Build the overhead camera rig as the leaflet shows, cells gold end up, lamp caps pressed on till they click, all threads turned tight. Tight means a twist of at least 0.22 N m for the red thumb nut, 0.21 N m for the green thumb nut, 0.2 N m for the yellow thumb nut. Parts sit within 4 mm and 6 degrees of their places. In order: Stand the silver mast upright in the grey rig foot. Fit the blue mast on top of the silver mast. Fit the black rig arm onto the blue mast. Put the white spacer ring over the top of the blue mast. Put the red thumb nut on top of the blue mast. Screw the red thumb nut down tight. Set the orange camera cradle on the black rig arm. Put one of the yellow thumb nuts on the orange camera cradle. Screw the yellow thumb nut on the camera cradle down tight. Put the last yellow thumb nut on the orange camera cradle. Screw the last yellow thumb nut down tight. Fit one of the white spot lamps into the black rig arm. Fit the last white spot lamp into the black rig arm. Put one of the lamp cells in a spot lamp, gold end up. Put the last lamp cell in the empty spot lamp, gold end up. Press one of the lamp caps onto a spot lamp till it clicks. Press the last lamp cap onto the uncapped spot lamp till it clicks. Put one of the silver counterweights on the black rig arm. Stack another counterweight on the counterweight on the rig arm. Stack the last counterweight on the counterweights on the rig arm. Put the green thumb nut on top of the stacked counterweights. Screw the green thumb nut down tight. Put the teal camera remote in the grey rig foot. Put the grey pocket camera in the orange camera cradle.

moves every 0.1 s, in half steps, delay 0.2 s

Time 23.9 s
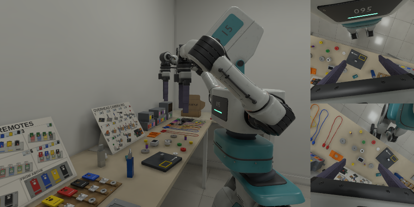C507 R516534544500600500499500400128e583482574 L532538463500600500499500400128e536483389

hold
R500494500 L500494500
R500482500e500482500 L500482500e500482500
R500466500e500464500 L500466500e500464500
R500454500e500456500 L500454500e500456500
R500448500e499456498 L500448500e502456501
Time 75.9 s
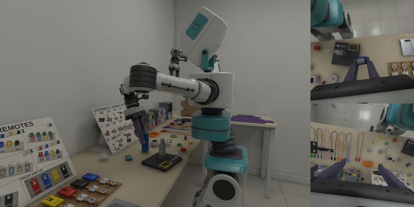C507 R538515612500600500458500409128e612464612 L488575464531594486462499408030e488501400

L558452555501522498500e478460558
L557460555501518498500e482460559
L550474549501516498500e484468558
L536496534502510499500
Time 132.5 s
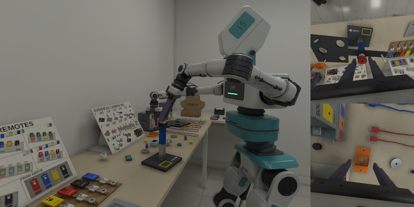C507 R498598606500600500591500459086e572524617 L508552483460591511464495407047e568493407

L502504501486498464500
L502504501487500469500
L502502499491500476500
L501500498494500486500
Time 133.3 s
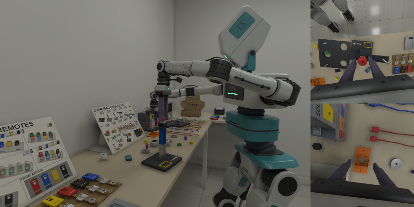C507 R498599606500600500591500459086e572524617 L509553483498600496462496408047e560494430

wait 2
L499498498498498499500
L497498497498490499500
L498500499501454502500
L500500500503414505500
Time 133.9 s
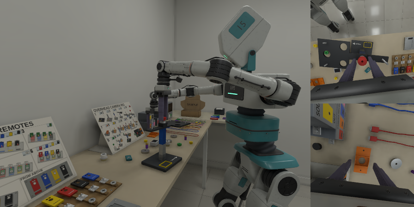C507 R498599606500600500591500459086e572524617 L508553483498600496465495406047e560494431

L501500498503396505500
L500500500503392505500
L500500500503392505500e503486503
L500500500503392505500
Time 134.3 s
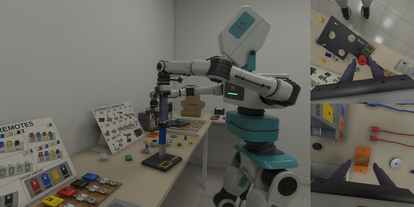C507 R498599606500600500591500459086e572524617 L508553483497600496527497404047e561493430

L500500500503392505500
L500500500503392503500
L500500500505392504500
L500500500503392505500
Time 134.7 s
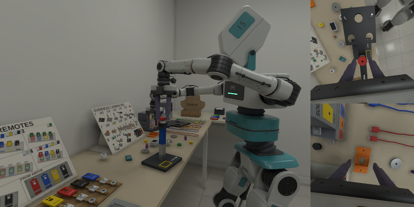C507 R498599606500600500591500459086e572524617 L508553483497600495589500454047e561490431

L500500500503392505500e507482504
L499500502503394505500
L500500500503394505500
L500500500503392505500
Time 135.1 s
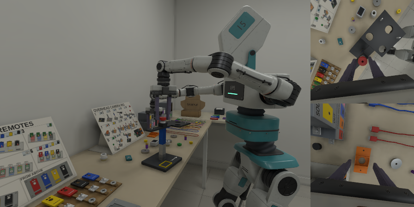C507 R498599606500600500591500459086e572524617 L508553483498600496594504534047e562488431

L500500500503392505500
L500500500503392505500
L500500500503392505500
L500500500503392505500
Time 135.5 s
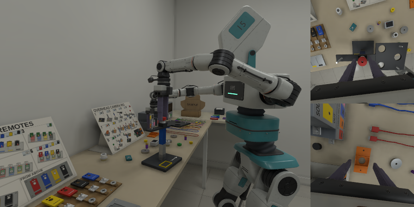C507 R498599606500600500591500459086e572524617 L508553483497600496529505596047e563485433

L500500500503394505500e508480509
L500498500503394505500
L502498501503392505500
L500500500503392505500
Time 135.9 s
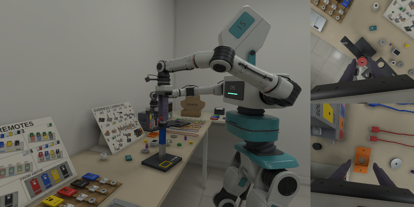C507 R498598606500600500591500459086e572524617 L508553483497600496459503591047e564482434

L500500500503392503500
L500500500503392505460
L500500500503392505460
L500500500503408503460
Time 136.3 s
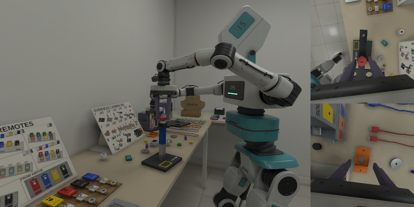C507 R498599606500600500591500459086e572524617 L508553483497600496405499532047e566479436

L500500500500484500500
L500500500499564498460e497506495
L500500500497598495500
L500500500497604495500
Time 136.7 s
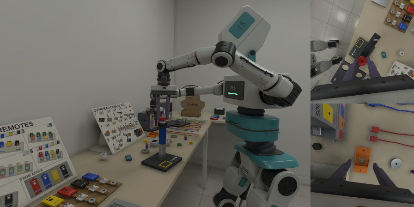C507 R498599606500600500591500459086e572524617 L508553483497600496400497498034e567477437

L500502500497606495500
L501502498497606495500
L501500498495604494500
L501500498495604496500
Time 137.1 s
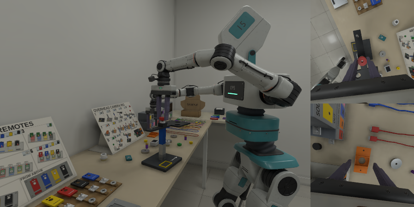C507 R498598606500600500591500459086e572524617 L508553483497600496428500570034e565480435

L501502498495606496500
L501502498495606494500e496510499
L501502498495604494500
L501502498495604496500
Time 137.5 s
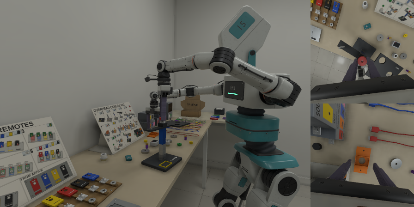C507 R498598606500600500591500459086e572524617 L508553483497600497511504599034e564484432

L501502498495606496500
L499502498495606496500
L498502499495604496500
L498502499497604497500
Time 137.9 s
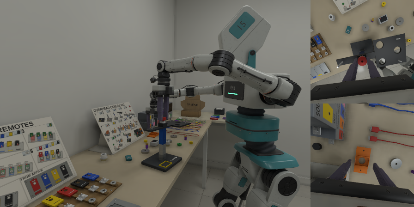C507 R498598606500600500591500459086e572524617 L509553483498600496572504569034e563486432

L498502499497606497500
L500500500497606497500
L500500500497606497500e498504499
L500500500497606495500
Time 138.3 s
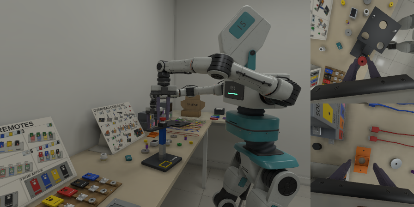C507 R498598606500600500591500459086e572524617 L509553483497600496600502496034e562489431

L500500500497604495500
L500502500495604494500
L500502500495606494500
L501502498495606494500
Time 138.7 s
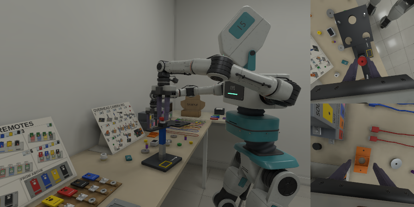C507 R498599606500600500591500459086e572524617 L508553483497600497567499426034e561491430

L501502498495604496500
L501502498495604496510
L501502498495606496500e499498504
L501500498495598496500
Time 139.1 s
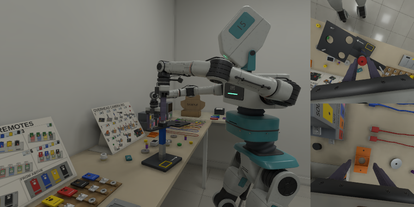C507 R498598606500600500591500459086e572524617 L508553483497600497493497400034e560494430

L499500498494560498500
L499500498496522499500
hold
L499500502
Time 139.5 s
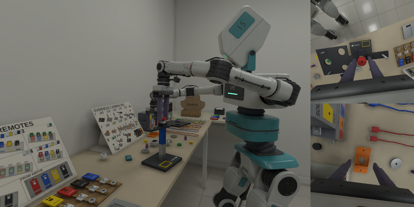C507 R498599606500600500591500459086e572524617 L508553483497600496440495420044e560494430

hold
L500500500
hold
hold
L500500500501454502500
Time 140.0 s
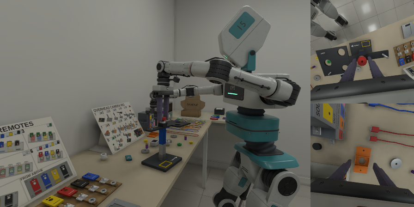C507 R498599606500600500591500459086e572524617 L508553483498600495440495421044e560494430

L500500500503410505500
L500500500503396505500
L500500500503396505500
L500500500503396505500
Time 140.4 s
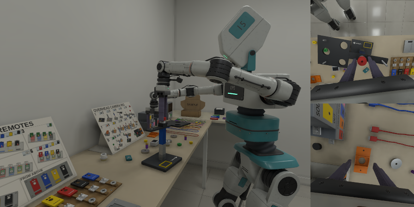C507 R498599606500600500591500459086e572524617 L508553483497600496479495402044e560493430

L500500500503396503500
L500500500503394503500
L500500500503394505500
L500500500503396505500e506484500
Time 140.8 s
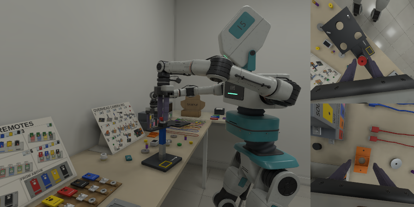C507 R498599606500600500591500459086e572524617 L508553483498600495555497417044e561492431

L500500500503396505500
L499500502503394505500
L499500502505394506500
L500498500503396505500
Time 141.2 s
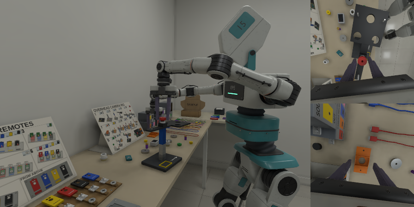C507 R498598606500600500591500459086e572524617 L508553483498600495600502492044e562489431

L501500498503396505500
L502500501503396505500
L500500500503394505500
L499500502503394505500e508482507
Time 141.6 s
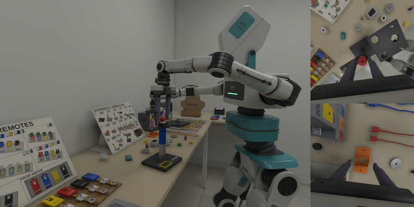C507 R498599606500600500591500459086e572524617 L508553483497600496581505558044e562488431

L500500500503396505500
L500500500503396505500
L500500500503396503500
L500500500503394505500
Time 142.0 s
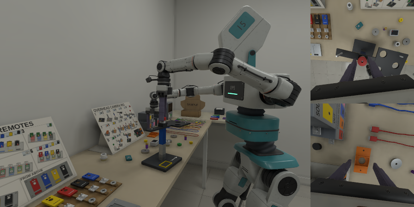C507 R498599606500600500591500459086e572524617 L508553483497600496514505599044e563484433

L500500500503394505500
L500500500503396505500
L500500500503396505500e509480511
L500500500503396505500
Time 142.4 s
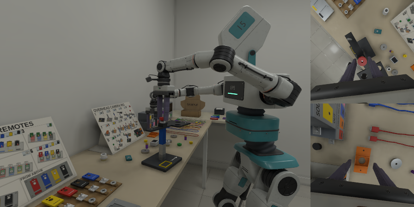C507 R498598606500600500591500459086e572524617 L508553483497600496439502579044e565482434

L500500500503396505460
L500500500503394503460
L500500500503408503460
L500498500500484500500
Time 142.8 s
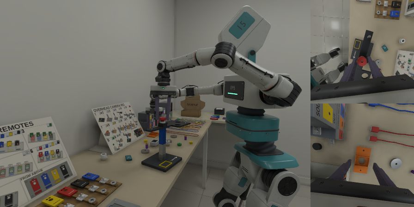C507 R498598606500600500591500459086e572524617 L508553483497600496401498511044e566478436

L500500500499564498465
L501500498497600495500
L501500498497606495500
L500500500497604495500
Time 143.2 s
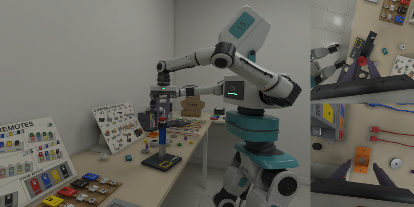C507 R498599606500600500591500459086e572524617 L508553483497600496401498517034e566478436

L502500499497604495500
L502500499495606494500e497510497
L501500498495606494500
L501500498495604496500
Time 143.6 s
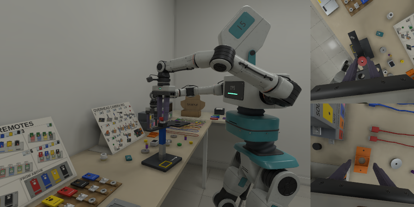C507 R498599606500600500591500459086e572524617 L508553483497600497444501583034e565482433

L501500498495604496500
L501500498495606496500
L501500498495606496500
L501500498495604496500
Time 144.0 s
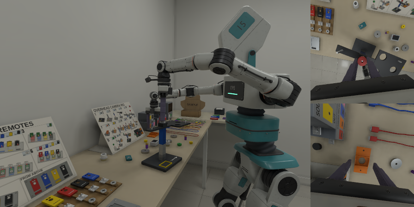C507 R498599606500600500591500459086e572524617 L508553483497600497520504598034e564484432

L499500498495604496500
L498500499495606496500e497506503
L498500499495606496500
L498500499497604497500
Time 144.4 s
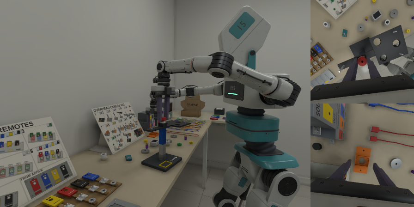C507 R498598606500600500591500459086e572524617 L509553483498600497584504554034e562488431

L500500500497604497500
L500500500497606497500
L500500500497606497500
L500500500497606495500
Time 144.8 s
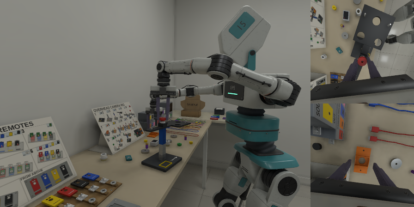C507 R498599606500600500591500459086e572524617 L509553483497600496597502477034e561490431

L500500500497606495500
L501500498497604495500
L501500498495604496500e499502502
L501500498495606496500
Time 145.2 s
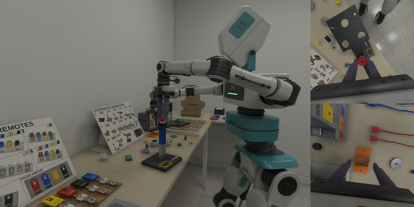C507 R498599606500600500591500459086e572524617 L508553483497600497550498414034e561492430

L501500498495606496510
L501500498495604496500
L501500498495598496500
L500500500494562498500
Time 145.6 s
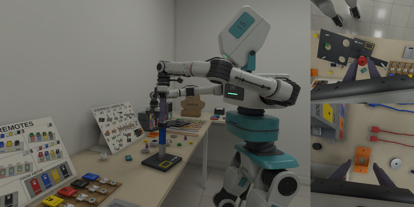C507 R498599606500600500591500459086e572524617 L508553483497600497473497404034e560494429

hold
L499500502500502500500
hold
hold
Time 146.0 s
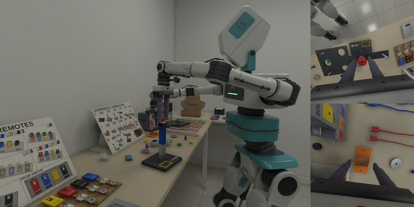C507 R498599606500600500591500459086e572524617 L508553483497600496440495420044e560495430

hold
L500500500499456502500
L500500500501412502500
L500500500503396505500e504486501
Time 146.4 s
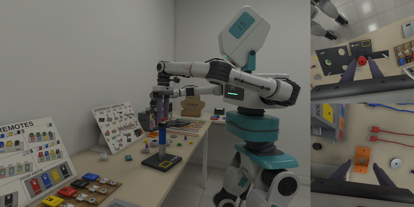C507 R498599606500600500591500459086e572524617 L508553483497600496444495418044e560495430

L500500500503394505500
L500498500503394505500
L500500500503396505500
L500500500503396505500
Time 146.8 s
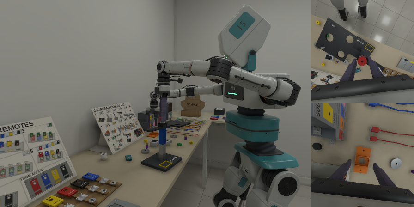C507 R498598606500600500591500459086e572524617 L508553483497600495519496402044e560493430

L500500500505394506500
L500500500505394506500
L501500498503396503500e506486502
L500500500503396503500
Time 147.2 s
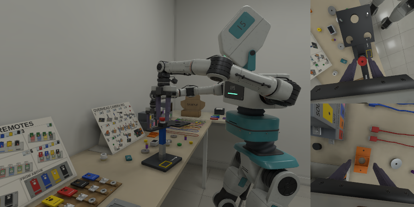C507 R498599606500600500591500459086e572524617 L508553483497600496584500445044e561491430

L499500502503394505500
L500500500503394505500
L500500500503396505500
L500500500503396505500
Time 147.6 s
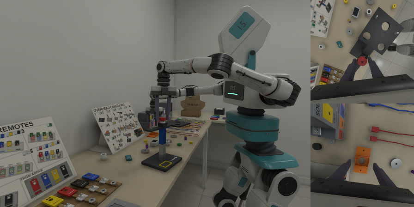C507 R498599606500600500591500459086e572524617 L508554483497600496597504522044e562489431

L500500500503396505500
L500498500503396505500e506482506
L500500500503394505500
L499500502503394505500
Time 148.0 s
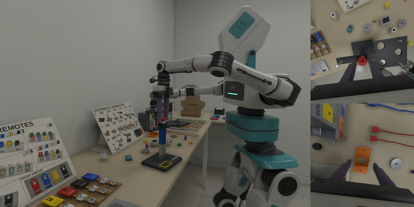C507 R498598606500600500591500459086e572524617 L508553483497600495543505590044e563486432

L502500501503396503500
L500500500503396505500
L500500500503394505500
L500500500503394505500
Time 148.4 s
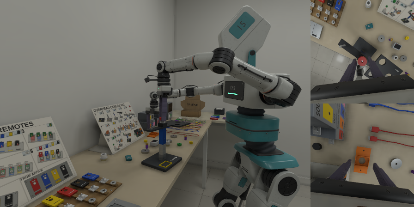C507 R498599606500600500591500459086e572524617 L508553483498600496475503597044e564484433

L500500500503396505500e509480511
L500500500503396505500
L500498500503396505460
L500500500503396503460
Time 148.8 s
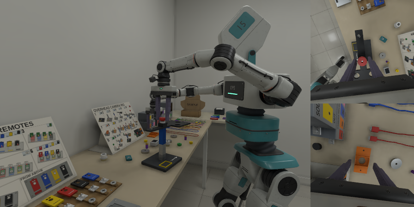C507 R498599606500600500591500459086e572524617 L508553483497600496413500549044e565480435

L500500500503410503460
L500500500500484500500
L500500500499562498460
L500500500497598495500
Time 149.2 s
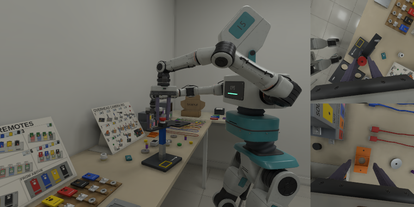C507 R498599606500600500591500459086e572524617 L508553483497600496401497490034e567477437

L500500500497606495500
L501500498497606495500
L501500498497606495500
L502500499497604495500
